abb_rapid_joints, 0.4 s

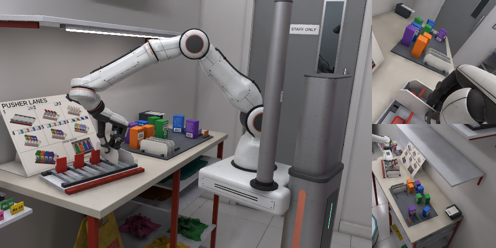R joints -43 39 82 -64 105 112, 560 278 94, 9 -5 -100, -3 -100 5, 0, tips 22 57 176, 33 77 178, 9 76 178, -14 61 79, -31 59 72. Torso joints 541. Base. Camera -509 1142 513, 61 -76 -22, -78 -63 5
MoveAbsJ [-42.5,38.6,82.0,-63.5,105.4,112.1], vmax, fine, tool0;
g_MoveTo 0.0;
Set_thumb [21.8,57.3,176.1];
Set_index [33.5,76.6,177.7];
Set_middle [9.5,75.8,177.7];
Set_ring [-14.5,61.3,79.4];
Set_little [-31.1,59.4,72.4];
Set_torso [540.7];
Set_base [0.0,0.0,0.0];

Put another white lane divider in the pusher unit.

MoveAbsJ [-42.8,39.4,82.9,-63.0,103.5,113.1], vmax, fine, tool0;
Set_thumb [22.8,73.2,170.8];
Set_index [31.6,68.4,174.6];
Set_middle [8.4,66.3,172.9];
Set_ring [-14.8,61.8,79.0];
Set_little [-30.4,59.3,72.5];
